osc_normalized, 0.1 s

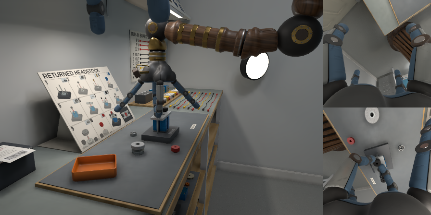R 540 -343 123, 0 1 -100, 30 -95 -1, 20, tips 0 -21 179, 142 0 161, 0 19 179, -145 0 158. L 559 205 368, 0 0 -100, 0 -100 0, 195, tips 0 110 179, 110 0 179, 0 -110 179, -110 0 179. Base. Camera 412 435 322, 14 -96 -23, -99 -15 0

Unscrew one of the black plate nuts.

[0.000, 0.000, 0.000, -0.005, -0.007, 0.259, 0.97, 0.000, 0.007, -0.007, -0.022, 0.000, 0.021, 0.000, -0.013, -0.007, 0.013, 0.000, 0.010, 0.000, 0.000, 0.000, 0.000, 0.000, 0.000, -1.00, 0.000, 0.000, 0.000, 0.000, 0.000, 0.000, 0.000, 0.000, 0.000, 0.000, 0.000, 0.000, 0.000, 0.000, 0.000]
